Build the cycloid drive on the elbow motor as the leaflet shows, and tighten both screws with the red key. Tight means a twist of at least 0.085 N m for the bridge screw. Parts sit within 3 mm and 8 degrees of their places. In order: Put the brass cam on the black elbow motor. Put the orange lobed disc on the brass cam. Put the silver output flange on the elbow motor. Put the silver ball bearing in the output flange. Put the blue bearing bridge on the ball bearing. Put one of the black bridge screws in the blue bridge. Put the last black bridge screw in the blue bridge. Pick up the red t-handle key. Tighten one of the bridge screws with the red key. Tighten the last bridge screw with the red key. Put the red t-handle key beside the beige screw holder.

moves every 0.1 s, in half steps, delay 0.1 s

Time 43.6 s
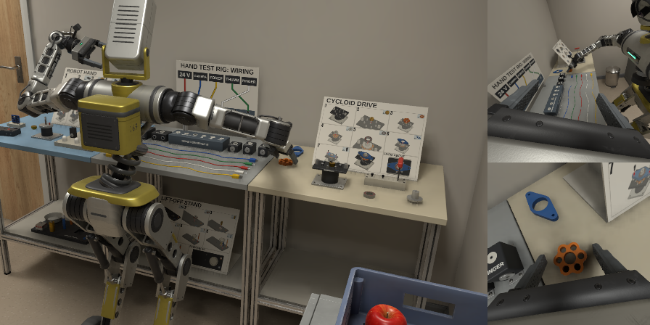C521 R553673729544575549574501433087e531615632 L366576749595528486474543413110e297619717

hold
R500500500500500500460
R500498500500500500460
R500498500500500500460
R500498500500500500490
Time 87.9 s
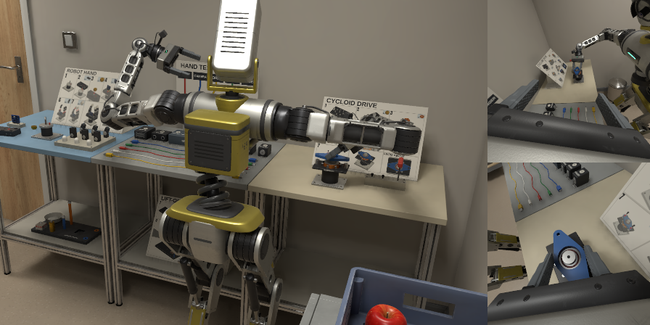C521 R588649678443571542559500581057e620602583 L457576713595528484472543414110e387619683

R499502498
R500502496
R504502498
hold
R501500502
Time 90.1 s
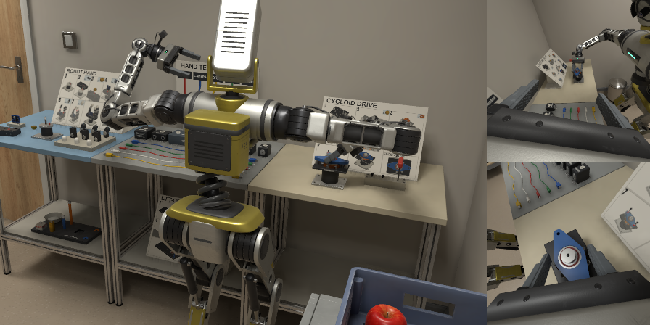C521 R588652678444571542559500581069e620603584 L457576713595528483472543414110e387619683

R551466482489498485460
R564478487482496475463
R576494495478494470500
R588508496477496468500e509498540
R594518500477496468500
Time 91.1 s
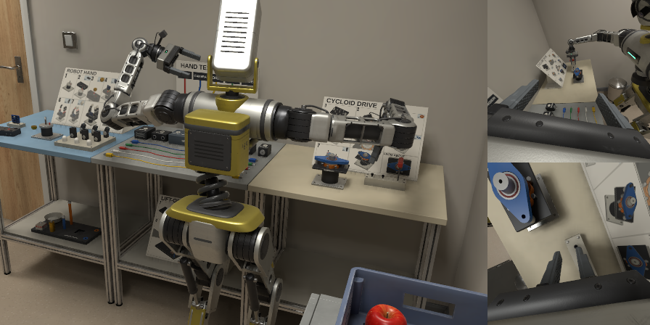C521 R629654675483598510552500585028e621602598 L457576713595528484472543414110e387619682

R548530501486496473500
R528526499489496481500
R512516501
R503506501498500496500
R500502500
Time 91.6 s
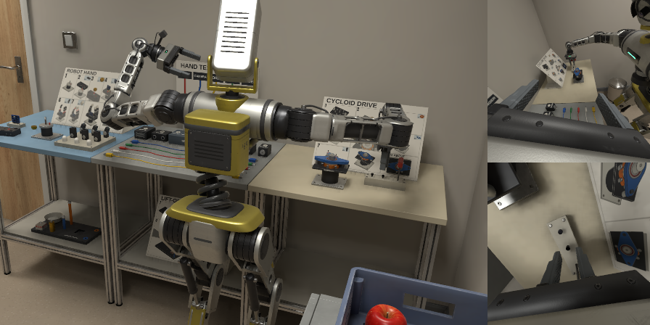C521 R639659676500600500550500587028e621603605 L457576713595528484472543414110e387619682

hold
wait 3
R499508498
R501518497
R501530497
R501534497
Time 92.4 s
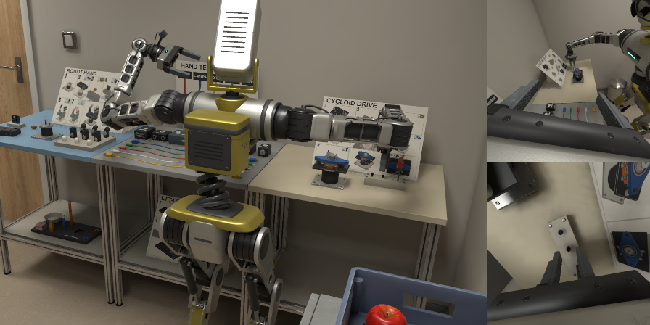C521 R639661675500600500550500587028e621604605 L457576713595528484472543414110e387619682

R499528498
R500516500
hold
R500502500
R500500500500500500472
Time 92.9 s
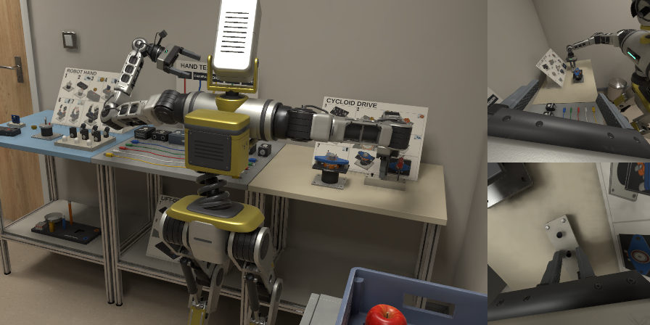C521 R639667675500600500550500587028e621606605 L457576713595528484472543414110e387619682

hold
hold
hold
hold
hold
R496484502500488500500
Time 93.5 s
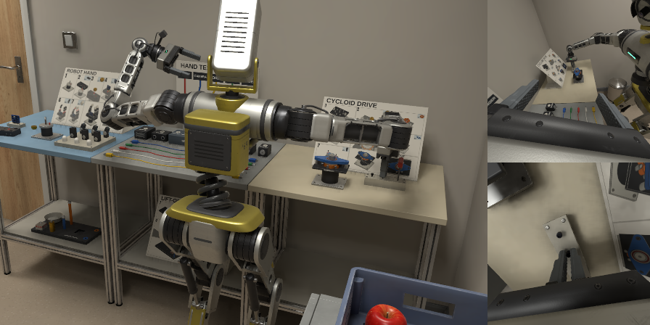C521 R639667675500600500550500587009e621606605 L457576713595528484472543414110e387619682

R489468500500472500500
R473462499500444500500
R458464499500418500500e502484490
R442462497498404501500e502480490
R431456498498402501500
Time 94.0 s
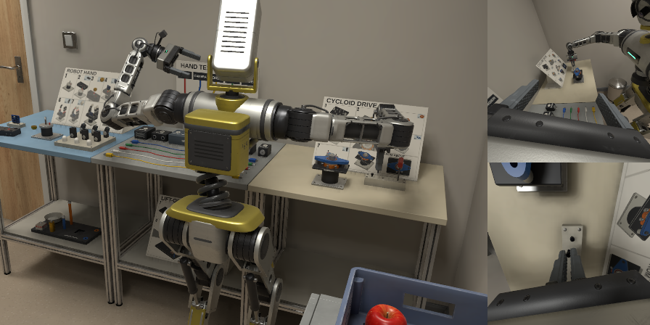C521 R632659675501600500504500600009e621603603 L457576713595528484472543414110e387619682

R424454496498402501500
R422452497501402502500
R422456497499402503500
R427460497498402501500
R436472498498402501500
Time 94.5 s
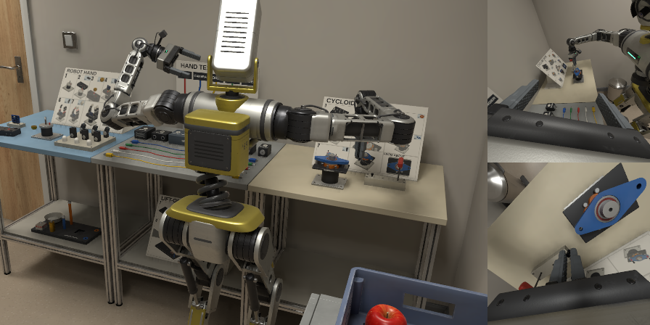C521 R612647674500600500423500564009e621600602 L457576713595528483472543414110e387619683

R447482499500408500500
R465498500501430502500
R480512500498454501500
R493514499498476501500
hold
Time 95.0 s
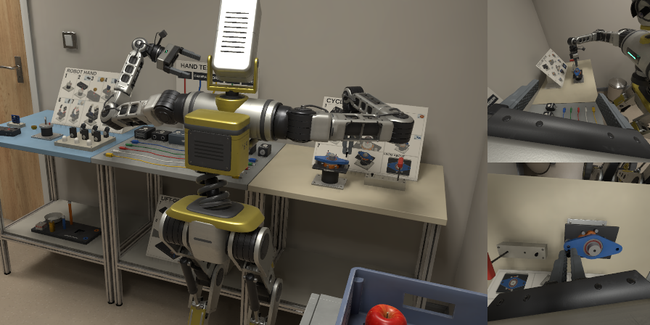C521 R601645673500600500400500504009e621600604 L457576713595528484472543414110e387619682

hold
hold
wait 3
R502506499498500501500
R501512497496500500500
R499516498
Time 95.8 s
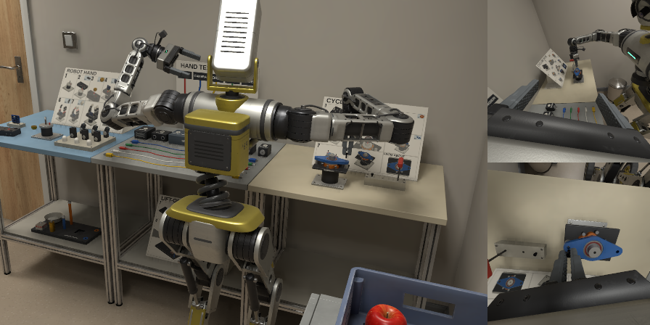C521 R602646673500600499400500503009e621600604 L457576713595528484472543414110e387619682

R500516500
R500514500
R502514499
R502512499
R500510500500508500500
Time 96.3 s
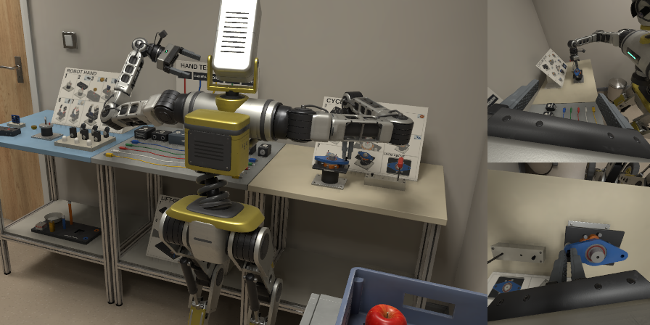C521 R602650673500600498400500503009e621601605 L457576713595528484472543414110e387619682

R500506500500546500500e501494497
R500504500500586500500
R500504500500606500500
R500504500500610500500
R500504500500610500500
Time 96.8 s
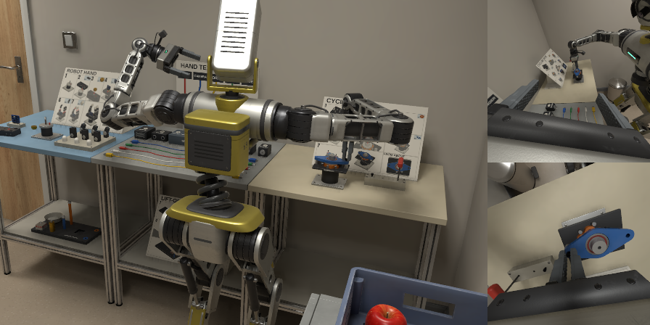C521 R602651672499600498415500552009e621601604 L457576713595528483472543414110e387619682

R500504500500610500500
R500504500500610500500
R500504500500610500500
R500504500500610500500e501494493
R498504501500612500500
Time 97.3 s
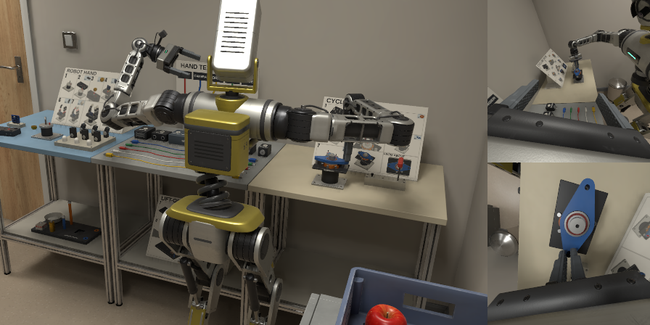C521 R602651672497600500498500600009e621602603 L457576713595528484472543414110e387619683

R498504501500612500500
R498504501500610500500
R498504501500610500500
R498504501500610500500
R498504501500610500500
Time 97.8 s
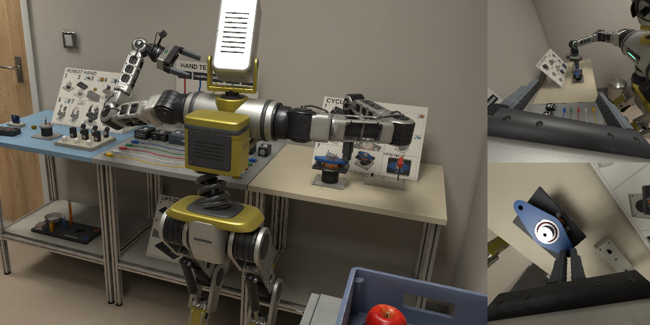C521 R602651672499600502584500554009e621601602 L457576713595528484472543414110e387619683

R498504501500610500500
R498504501500610500500e501494502
R498504501500612500500
R498504501500612500500
R498504501500610500500
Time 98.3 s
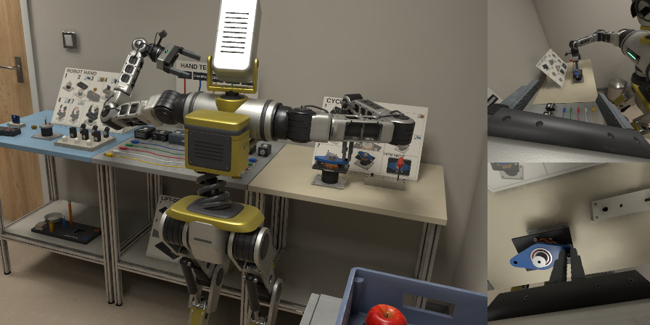C521 R602651672501600502591500458009e621601602 L457576713595528484472543414110e386619683

R498504501500610500500
R498504501500610500500
R498504501500610500500
R500504500500610500500
R500504500500610500500e501496502
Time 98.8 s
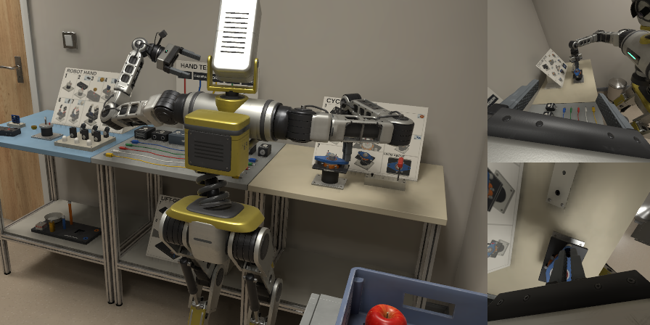C521 R602651672503600500512500401009e621602604 L457576713595528484472543414110e386619683

R500504500500610500500
R500504500500612500500
R500504500500604500500
R500500500500566500500
R500496500
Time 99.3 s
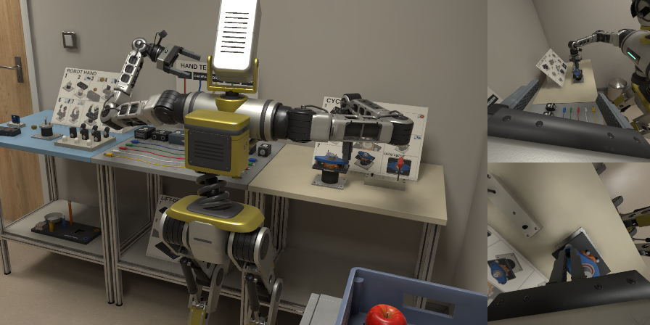C521 R602651672502600498424500435009e621602605 L457576713595528484472543414110e386619682

R500494500
hold
hold
R500494500502502499517
hold
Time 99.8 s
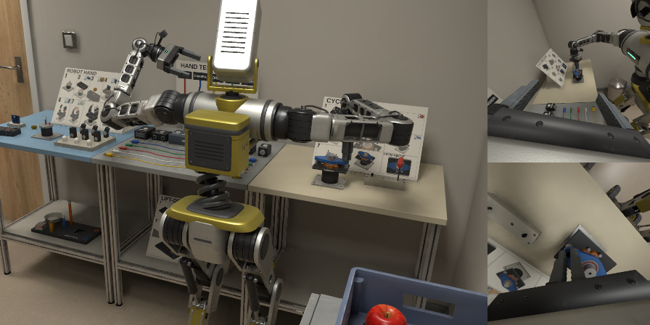C521 R602651672501600498417500444009e621602605 L457576713595528483472543414110e386619683

R500496500500500500500
hold
R501492502498492501500
R503474501500480500500
R508464503500456500500
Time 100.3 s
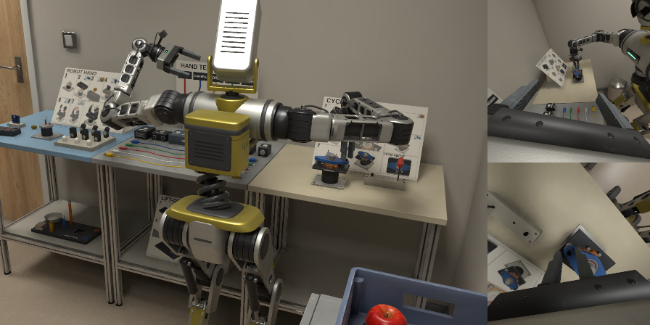C521 R602649673502600498419500441026e621601605 L457576713595528484472543414110e386619683

R517472503500426500503
R525484507501406502500
R531494506501400502500
R536504506500400500500e501492497
R541514508500400500500
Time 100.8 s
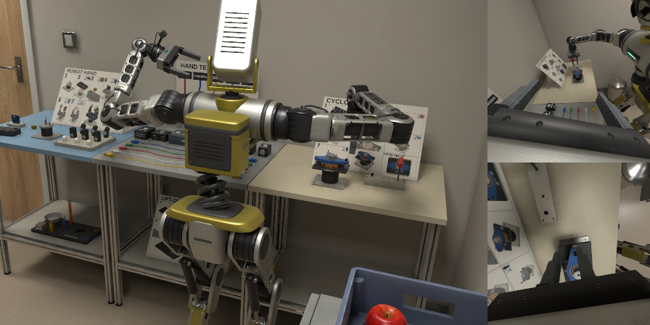C521 R608644674501600500481500402029e621600604 L457576713595528484472543414110e387619683

R543518507500400500500
R543524507500400500500
R543528509500400500500
R542530510498400501500
R541530508500400500500
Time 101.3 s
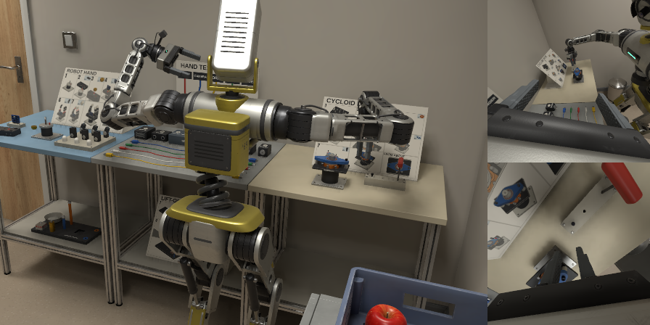C521 R619650677501600501567500425029e621601604 L457576713595528484472543414110e387619682

R538530507500400500500
R533526505500398500500
R528522505500398500500
R521522504500414500500
R512522501500438500500
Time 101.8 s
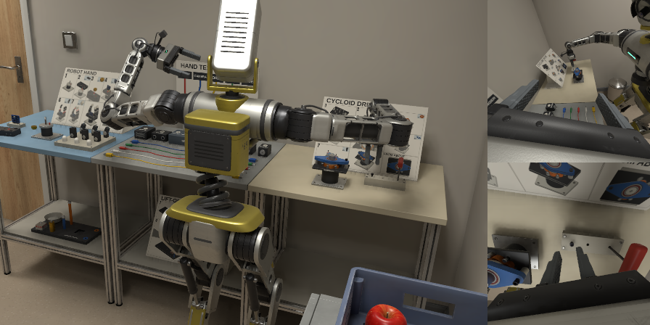C521 R628657678500600500600500507029e621603606 L457576713595528484472543414110e387619682

R507518501500464500500
R503508501
hold
hold
hold
hold
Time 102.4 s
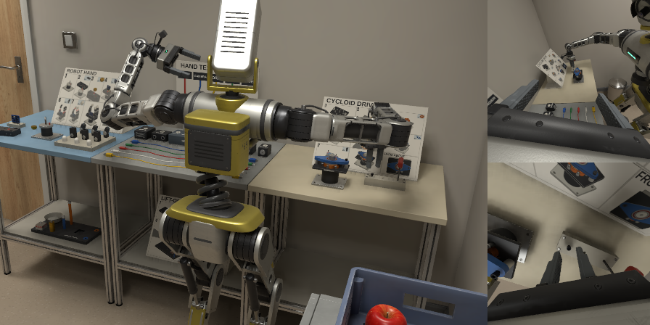C521 R629660679500600500596500529029e621604607 L457576713595528484472543414110e387619682

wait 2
R499508498
R501518497499498498500
R501530497e500500500
R500534500
R500526500
R499518498
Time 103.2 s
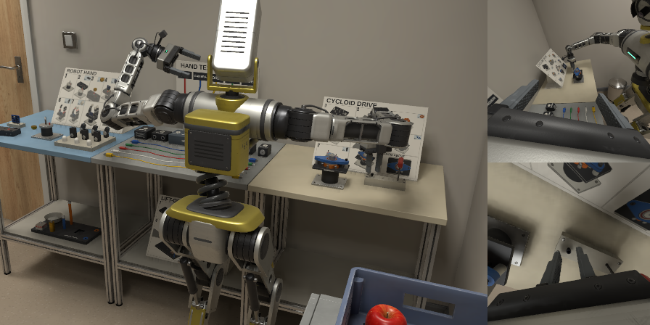C521 R629665678500600500595500530029e621605607 L457576713595528484472543414110e387619682

hold
R500502500
hold
R500500500500500500471
hold
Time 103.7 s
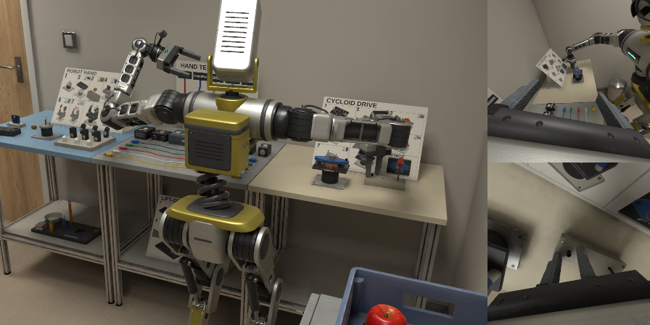C521 R629667678500600500595500530029e621605607 L457576713595528484472543414110e387619682

hold
hold
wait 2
R498484501500488500500
R492468501500472500500
R479464503500442500500
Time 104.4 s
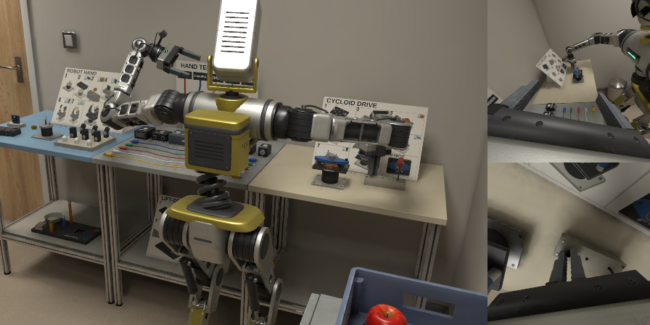C521 R629666678500600500594500533009e621605607 L457576713595528484472543414110e387619682

R464468503500416500500
R454464505500404500500
R445458505498402501500
R437452506498400501500
R431450507499400503500
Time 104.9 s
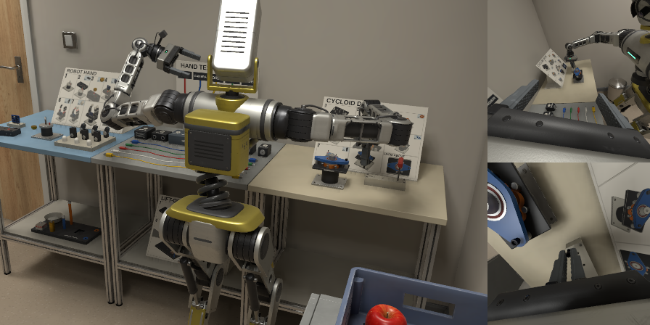C521 R619656679501600500548499588009e621603607 L457576713595528483472543414110e387619682

R426448506499402503500
R424448507498402501500e499482522
R424452507500400500500e497480528
R426458506500400500500e494484531
R429466507498402501500
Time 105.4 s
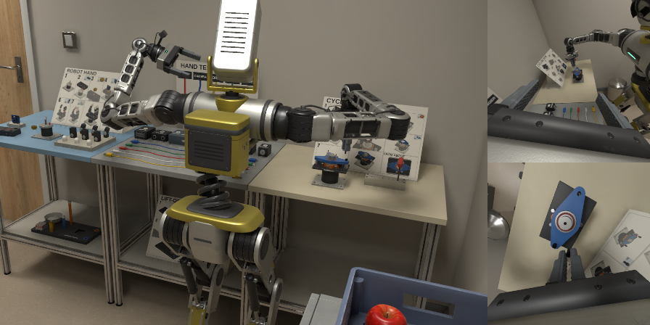C521 R600643680501600500459500591009e620599612 L457576713595528483472543414110e386619683

R431476507498402501500
R435490507498402501500
R443502505501402502500
R453520503501402502500
R461534502500408500500
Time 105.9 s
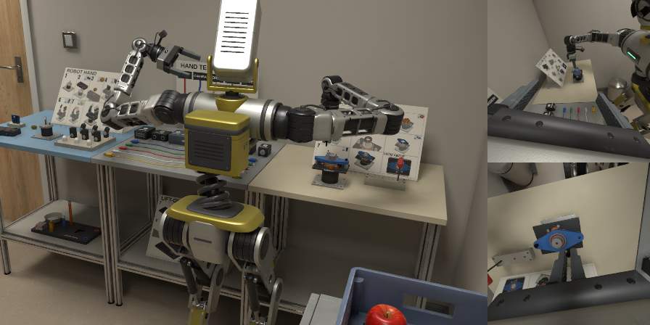C521 R582638682500600500403500523009e618598621 L457576713595528484472543414110e386619682

R475538502500434500500e495512513
R489534500500464500500e499504503
R497520499500484500500e501504497
R500506500
hold
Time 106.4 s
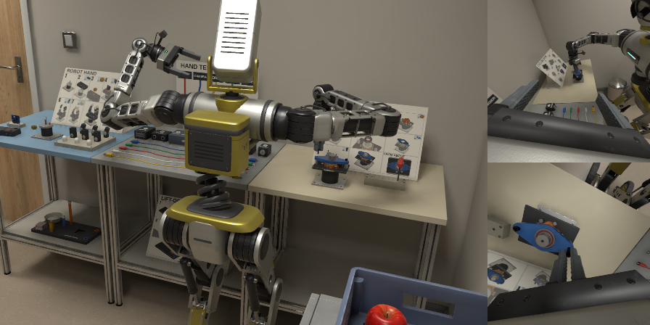C521 R576646682500600500404500471009e617600623 L457576713595528483472543414110e386619683

hold
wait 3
R498506501501500502500
R499512503503500503500
R501516502
R500514500
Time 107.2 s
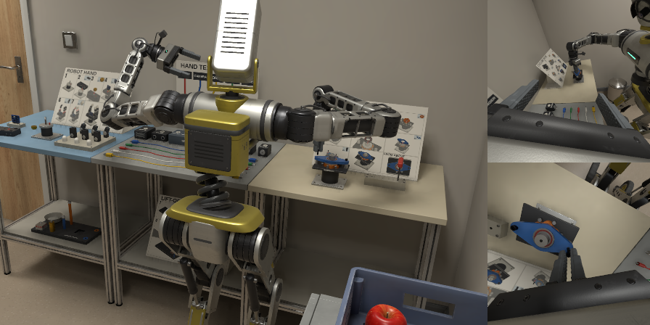C521 R576647682499600501404500471009e617601623 L457576713595528484472543414110e386619683

R499514498
R501514497
R501512497
R500510500500508500500
R500506500500546500500
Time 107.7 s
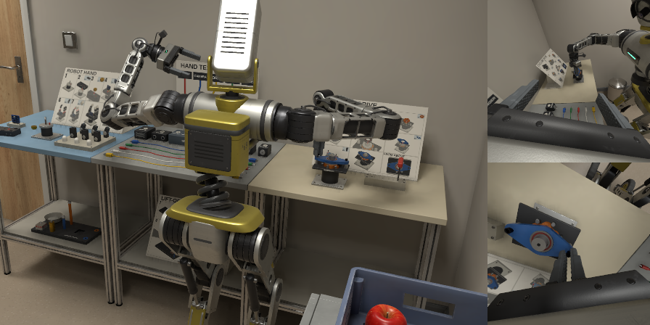C521 R576651682499600502404500471009e618603622 L457576713595528484472543414110e386619683

R500502500500586500500
R500504500500604500500
R499504498500608500500
R499502498500610500500
R499502498500610500500e499498503
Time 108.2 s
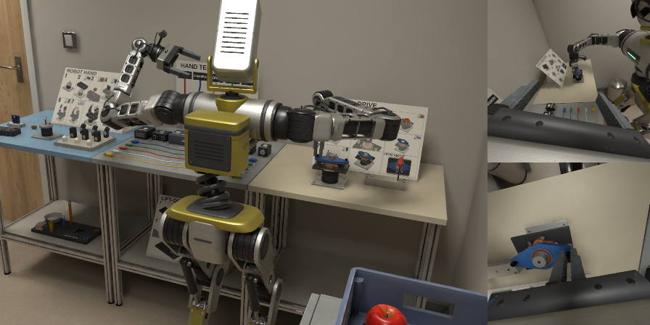C521 R576651682501600502409500541009e617603622 L457576713595528484472543414110e386619683

R499502498500610500500
R499504498501610502500
R499504498501610502500
R499504498500608500500
R499502498498608501500e498500505
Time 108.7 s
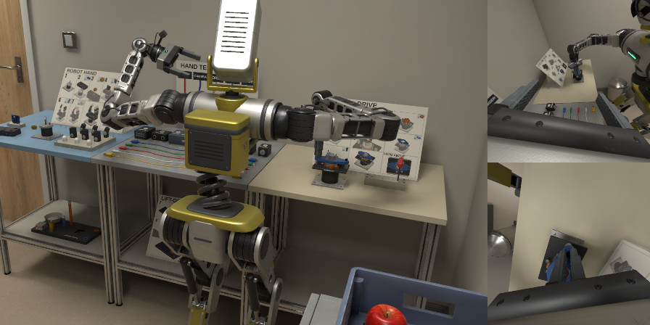C521 R576651682502600501487499599009e617604623 L457576713595528484472543414110e387619682

R499502498500610500500
R499502498500610500500
R499502498500608500500
R497502499500608500500e502496499
R497502499500610500500
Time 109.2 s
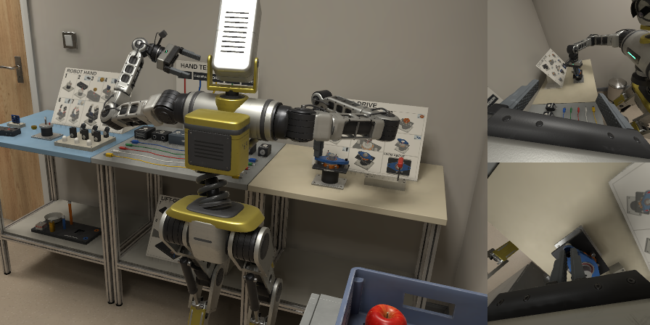C521 R576651682502600499577499564009e617604623 L457576713595528483472543414110e387619682

R497502499500610500500
R497502499500608500500
R497502499500608500500
R498502501500610500500
R498502501501610502500
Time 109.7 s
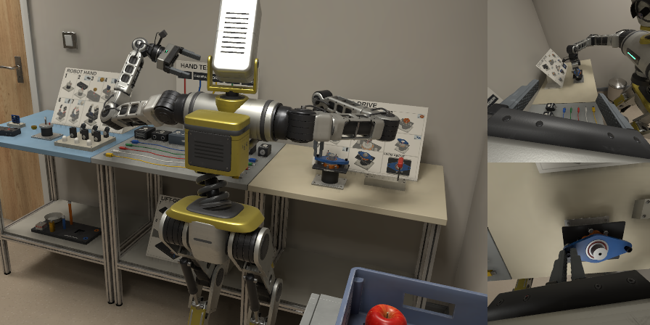C521 R576651682500600498595499469009e617604624 L457576713595528484472543414110e386619683

R498502501501610502500
R500502500500608500500
R500502500500608500500e501494497
R500502500500610500500
R500502500500610500500
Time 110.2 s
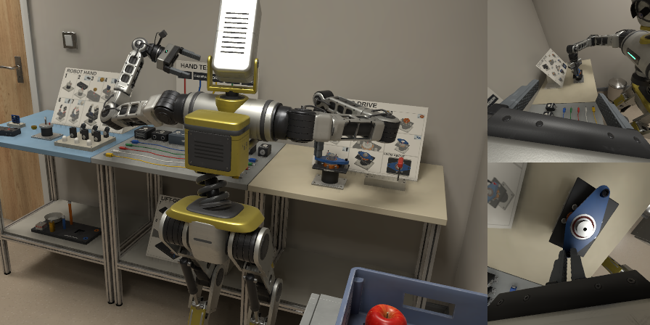C521 R576651682499600499525500403009e617605623 L457576713595528484472543414110e386619683

R500502500500610500500
R500502500500602500500
R500498500500564500500
R500494500500524500500
hold
